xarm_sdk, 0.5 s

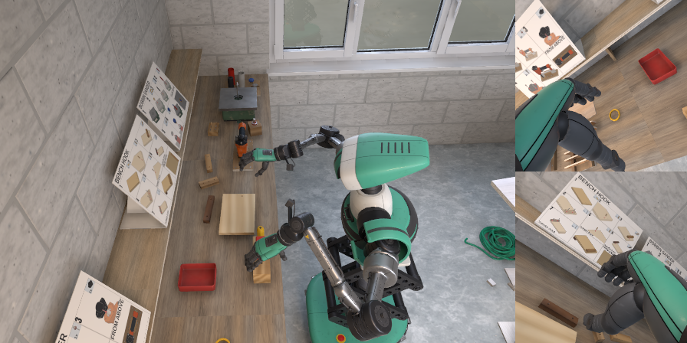R 506 -234 1077, 55 1 -83, 83 0 55, 61, tips 15 9 124, 21 85 126, 4 85 125, -12 86 122, -28 88 110. L 445 266 1148, 0 0 -100, -100 -9 0, 96, tips 15 12 123, 21 -106 124, 4 -106 125, -13 -107 122, -28 -104 102. Base. Camera 451 1020 2256, 1 -73 -69, -100 1 -3
right.set_servo_cartesian([506.3, -234.5, 1076.6, 146.6, -0.3, 90.1])
right.set_gripper_position(537)
right.move_thumb(15.0, 9.3, 124.4)
right.move_index(21.0, 84.8, 125.6)
right.move_middle(4.1, 85.1, 125.4)
right.move_ring(-12.4, 85.6, 121.7)
right.move_little(-27.9, 87.6, 109.6)
left.set_servo_cartesian([445.0, 266.2, 1148.1, -180.0, -0.3, -84.7])
left.set_gripper_position(850)
left.move_thumb(15.1, 12.0, 123.1)
left.move_index(21.1, -105.7, 124.2)
left.move_middle(4.0, -106.2, 125.3)
left.move_ring(-12.5, -106.9, 121.5)
left.move_little(-28.1, -104.4, 102.2)
base.move(0.0, 0.0, 0.0)

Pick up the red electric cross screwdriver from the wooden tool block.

right.set_servo_cartesian([486.7, -112.9, 1084.0, 158.0, 0.0, 90.4])
right.set_gripper_position(538)
right.move_thumb(15.1, 8.9, 124.4)
right.move_index(21.0, 85.0, 125.6)
right.move_middle(4.0, 85.3, 125.4)
right.move_ring(-12.5, 85.4, 121.7)
left.set_servo_cartesian([452.2, 319.8, 1154.2, -179.9, -0.3, -81.5])
base.move(0.0, 0.1, 0.0)
